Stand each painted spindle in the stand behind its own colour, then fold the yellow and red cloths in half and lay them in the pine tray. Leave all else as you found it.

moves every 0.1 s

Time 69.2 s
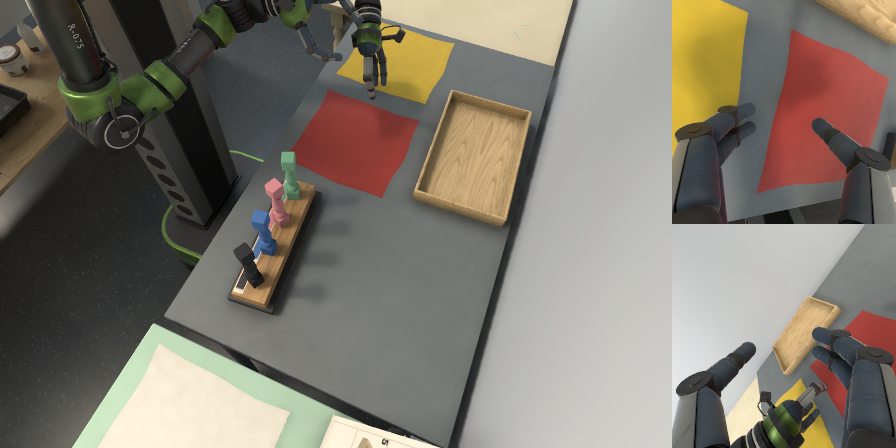C561 R506648441581536455445572458062t500460645i512538646m488539647e394652392 L527699465518592464477468408062t500540645i512461647m488461647e434653507

R538547530539511521500 L537501559515464517500
R537550532535512521500 L536500560514463516500
R536552536531512522500 L535499561512461514500
R535553539528511523500 L534499562511460513500
R533553542526511524500 L532498562509459512500
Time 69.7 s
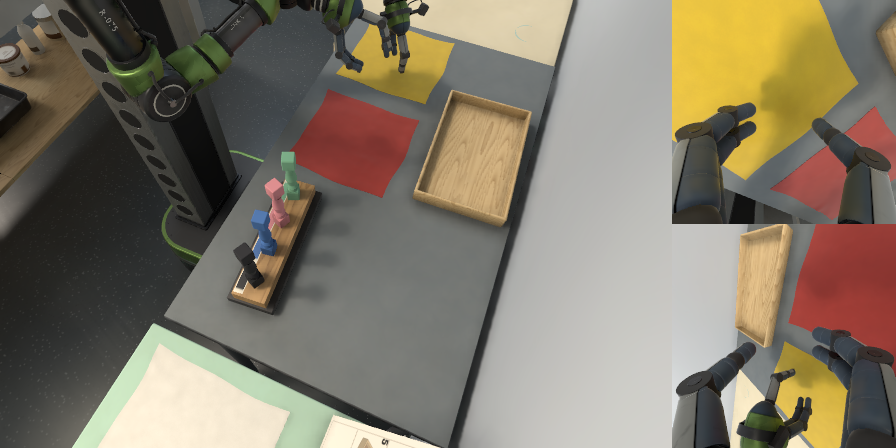C561 R522671456556577470420560503062t500460645i512538646m488539647e412653413 L541700491508599488534486407062t500540645i512461647m488461647e444653506

R531552544524512525500 L531497563508459510500
R528551545523513526500 L529496563507458508500
R525550545522514528500 L527496562506459506500
R520548542521515529500 L524499556505463504500
R515544537518516528500 L519504548504469503500
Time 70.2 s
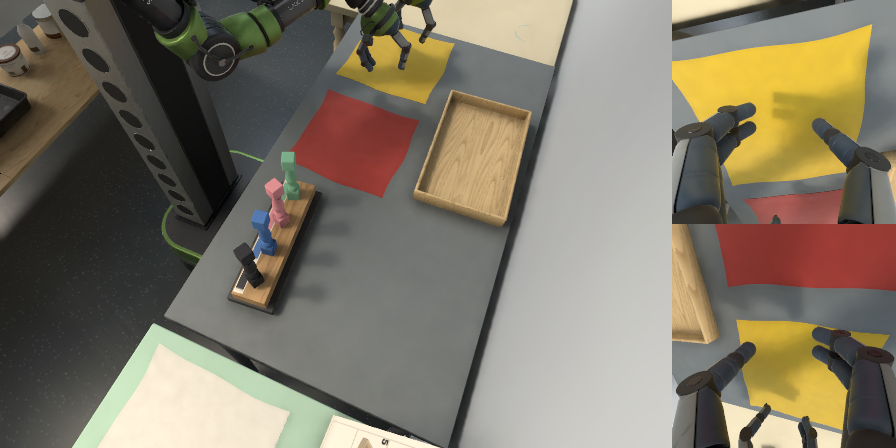C561 R532693476517598491408519534062t500460645i512538646m488539647e436644431 L552699517500600498580499440062t500540645i512461647m488461647e454653508

R509542527514513522500 L514513534503478501500
R504539517509509514500 L508521522502485500500
R500532507505505507500 L503523511
R498523502 L500519504
R498513500 L499512501
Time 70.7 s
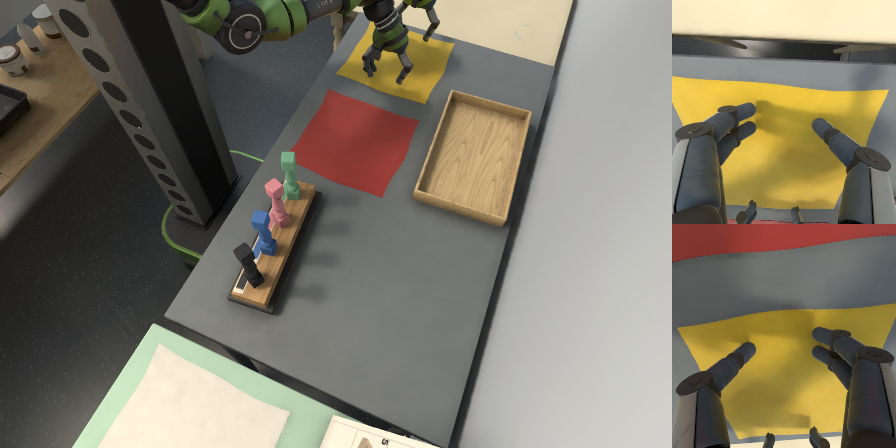C561 R533708482499600500411499545062t500460645i512538646m488539647e450634439 L555707525500600500589500455062t500540645i512461647m488461647e456653509

hold
hold
hold
hold
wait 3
R498499499 L498498498
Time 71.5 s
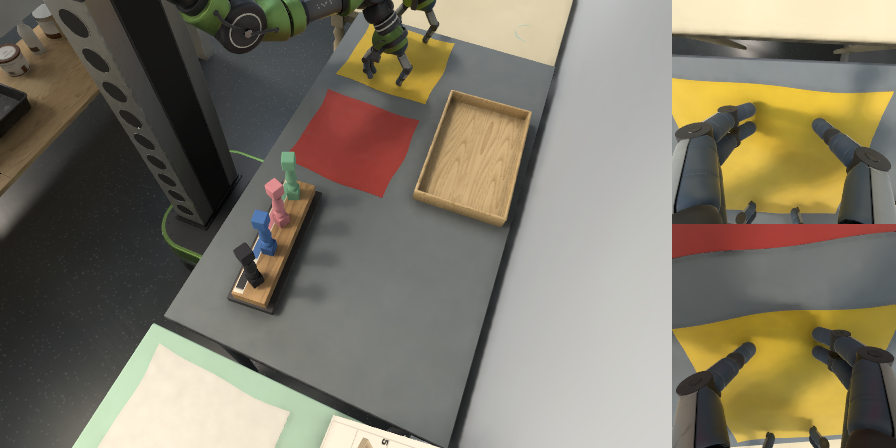C561 R533709482500600500411499545062t500460645i512538646m488539647e450634439 L555708525500600500589500455062t500540645i512461647m488461647e456653509

hold
hold
R499499499
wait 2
R499498499500499500500 L498499502500499500500
R499498500500498500500 L497498504500498500500
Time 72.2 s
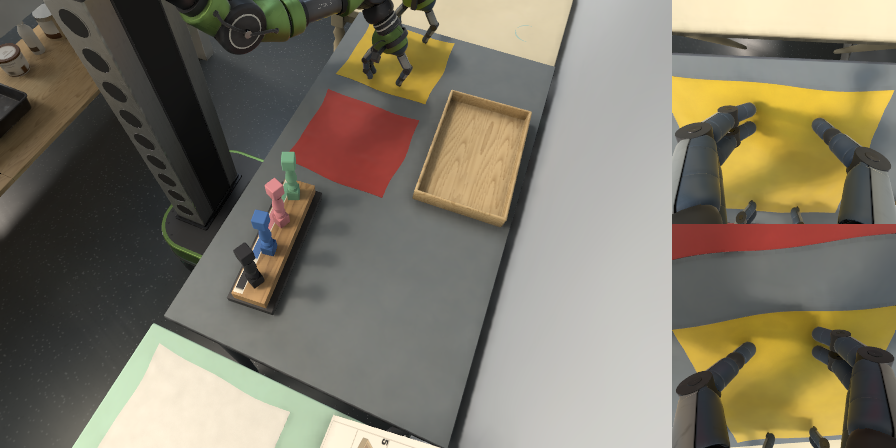C561 R533708482499600500410499545062t500460645i512538646m488539647e450634439 L555708525500600500590500455062t500540645i512461647m488461647e456653509

R498498500500497500500 L495497508500497501500
R498498500500496500500 L494496509500497501500
L494499508500497500500
L496502504
hold
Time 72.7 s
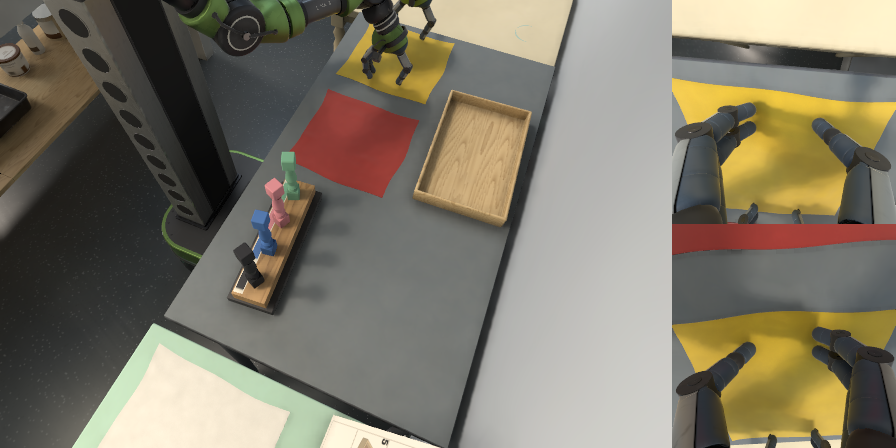C561 R533708482499600500409499541062t500460645i512538646m488539647e449635439 L553708528499600500591501459062t500540645i512461647m488461647e455653509

hold
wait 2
R498501500 L498501498
R496504500 L497504497
R496506500 L497506496
R496506500 L497505497
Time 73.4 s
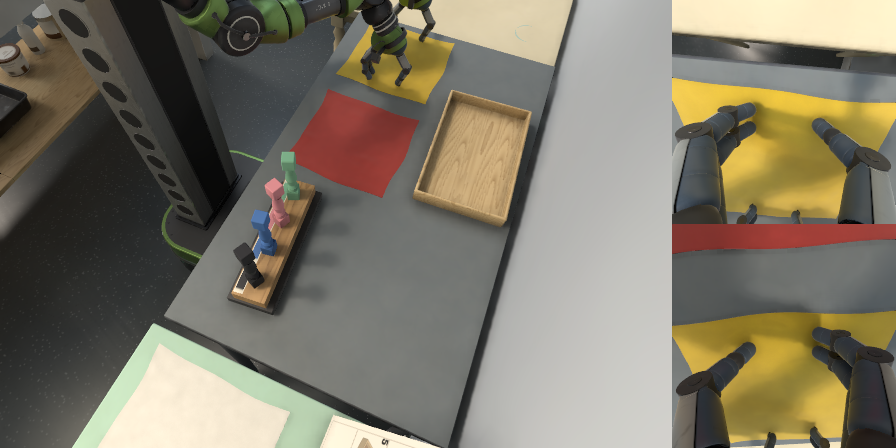C561 R533709482499600500409499541062t500460645i512538646m488539647e449635439 L553710527499600500591501459062t500540645i512461647m488461647e454653508

R498504500
R499503500
R499503500
hold
R499502500 L499502499m500499500
R499501500i500501501 Li500499500
hold
Rt500500501
Rm500501501
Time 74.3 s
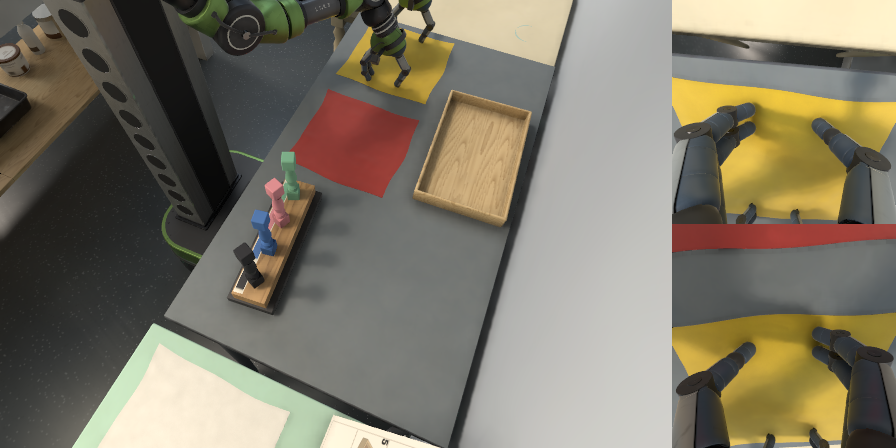C561 R532710482499600500409499541061t500460646i512539647m488539647e449634439 L553710527499600501591501459062t500540645i512461647m488461647e455653508

hold
Ri500501500
Rm500501500 Lm500500499
Rt500504500i500496500m500496500 Lt500496500i500504500m500504500
Rt500507500i500493500m500493500 Lt500489500i500511500m500511500
Rt500506499i500495500m500495500 Lt500494500i500505500m500504500
Rt500513497i500491498m500490498 L498502499t500488498i500510499m500508499
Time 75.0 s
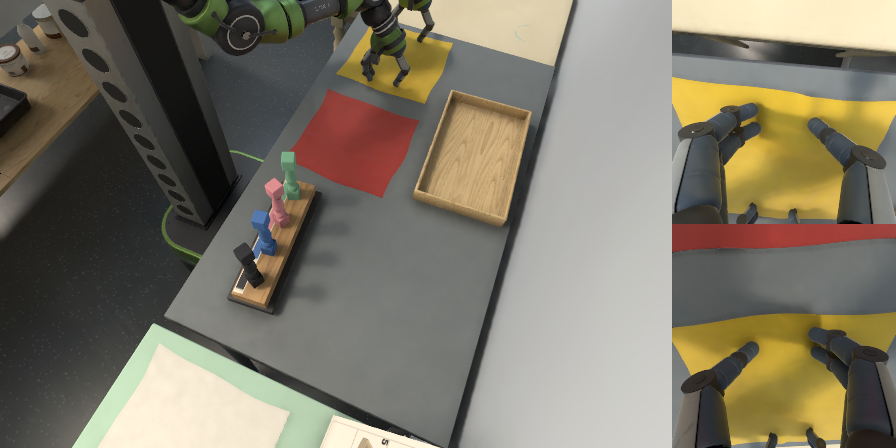C561 R532710482499600500409499541054t500465646i512534647m488537647e449634439 L553710527500600500591500459052t500535646i512464647m488467646e454653508

Rt500517496i500488498m500485498 Lt500483496i500514498m500511498
Rt500515497i500488498m500485498 Lt500484496i500515498m500511498
Rt500511498i500489499m500486498 Lt500488497i500516497m500510498
Rt500509499i500490499m500487498 L500501498500500500500t500492499i500514498m500509499
Rt500508498i500491498m500489498 Lt500493499i500512498m500508499
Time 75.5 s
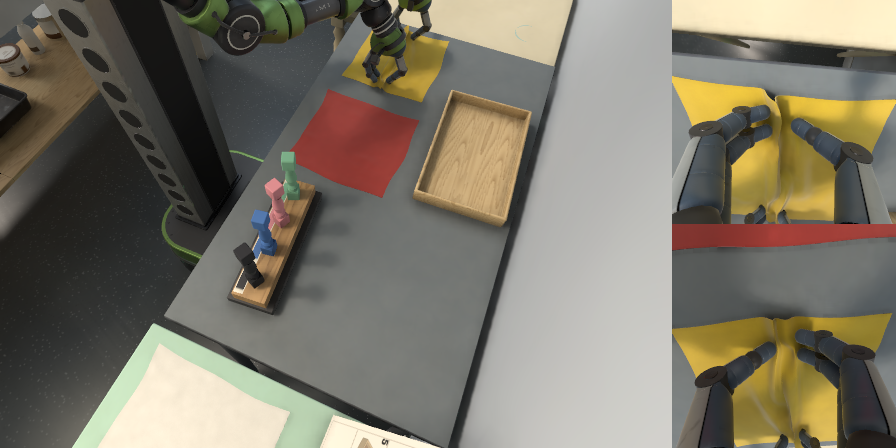C561 R532710482499600500409499541017t500484642i512518644m488520644e449635439 L553710527499600501591501459018t500515641i512479644m488482644e454653508

Rt500507499i500492499m500491499 Lt500494499i500510499m500506499
R498499499t500506499i500493499m500493499 L499499500t500494499i500508499m500506499
R498497500t500505499m500494499 L498498500t500495499i500507499m500505499
Rt500505499i500495499m500494499 L498498500t500495499i500506499m500505499
Ri500495500m500495500 Lt500495499i500505499m500504500
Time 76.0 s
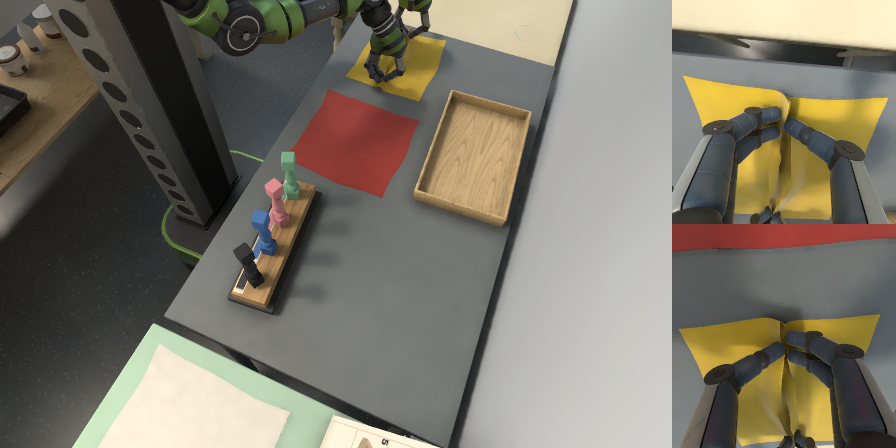C561 R532710482499600500409499541000t500493640i512510643m488510643e449635439 L553710527499600501591501459001t500508640i512489643m488490643e454653508

Rt500503500i500496500m500496500 Li500504500m500504500
Rt500504500i500496500m500496500 Lt500496500i500504500m500504500
Ri500496499m500495499 Lt500496499i500505499
Rt500504499i500496499m500495499 Lt500495499m500504500
Rt500505499i500496499m500495499 Lt500494498i500506498m500505499
Ri500496499m500495499
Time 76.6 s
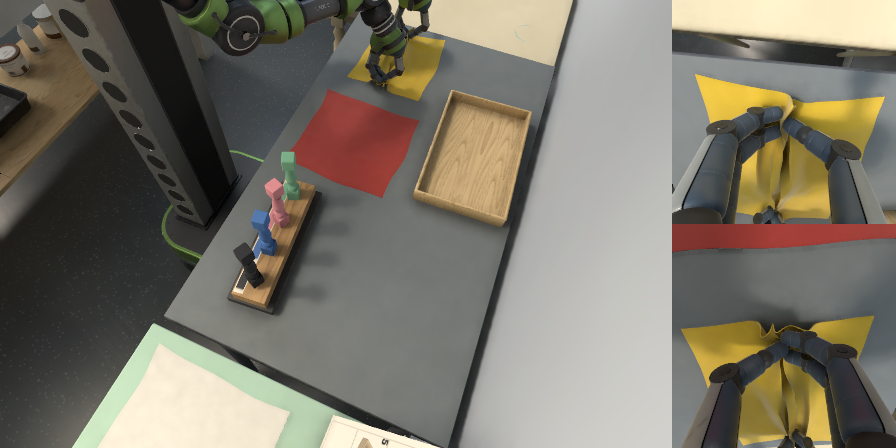C561 R532710482499600500409499541000t500496641i512505643m488506644e449635439 L553710527499600500591501459000t500507642i512491644m488492644e454653508

Rt500505498i500496499 Lt500494498i500506498m500505498
Rt500506498i500495499m500494498 Li500507498
L499499500
R499495500 L499495499t500493497
R499489500t500507497i500495498m500494498 L499489499m500506498
R499476500500500499500i500494498m500494498 L498476498500500499500
R499464500499500498500m500494498 L498463498499500497500
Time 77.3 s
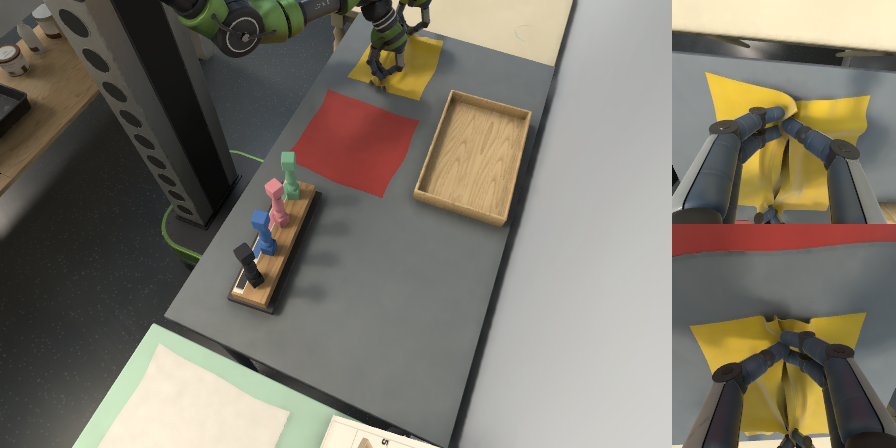C561 R533705482500600500409500541000t500497641i512504644m488504644e448635438 L553705526500600500591501459000t500506642i512492644m488493644e454653508

R499453501498500495500 L497452498498500495500t500493497i500506498
R498447501497500494500t500494504i500502502m500502502 L497447499497500494500
R498460501498500495500t500497504i500500502m500500502 L498460499
R498477500 L499477500498500497500m500506498
R499493499499500499500t500502499i500498499m500498499 L499492499499500499500i500506498
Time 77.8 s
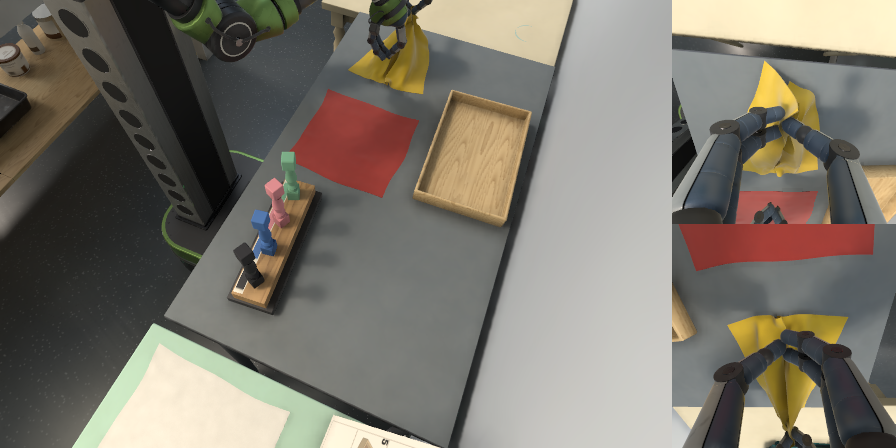C561 R532690483506600498409506541000t500494645i512505646m488505646e445637437 L552690526506600497591493459000t500506642i512493644m488493644e453653508

Rt500509496i500493497m500493497
Rt500514493i500489495m500489495 L499499499t500492497
Rt500506497i500494498m500494498
Rt500499500i500499500m500499500 Lm500507498
Rt500499500 Li500507497
Rt500499500i500501500m500501500 Lt500492496
R500501500t500491501i500510501m500510501 L499500500t500491496
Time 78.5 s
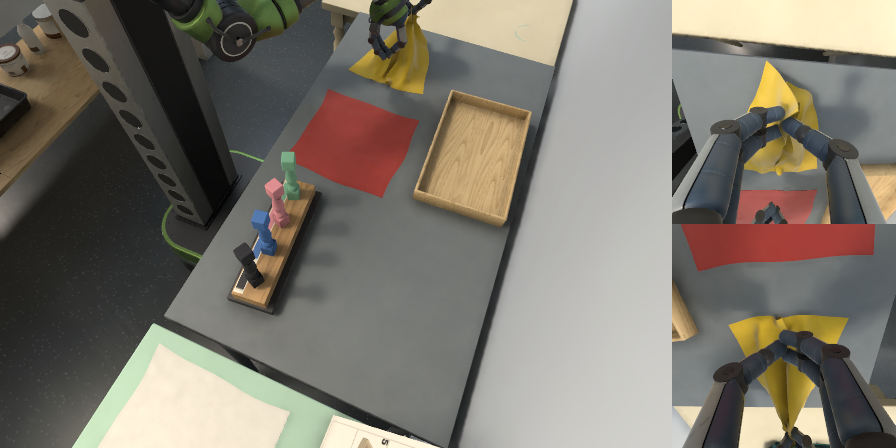C561 R533690483506600497409507541000t500495644i512504646m488504646e445637438 L552690526506600497591493459000t500506643i512493645m488493645e453653508

R501504502t500480502i500520501m500520501 L499502501
R502507504t500477501i500523500m500523500 L499505502
R502510505501500501500i500517500m500517500 L499508502501500501500i500508497m500508497
R503513506 L500511503
R504514506501501502500i500504500 L500513503501501502500
